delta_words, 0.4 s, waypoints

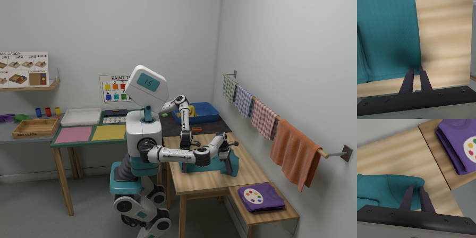R 363 1006 1292, 32 94 -13, -37 0 -93, 22. L 62 1010 1310, 0 100 1, 18 0 -98, 18. Base. Camera 1024, 1 44 90, 100 -2 0

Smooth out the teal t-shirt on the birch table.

R right 3 down 3 away 5 tipaway 0 close 10 L down 2 away 5 tipaway 0 close 8 B500500500
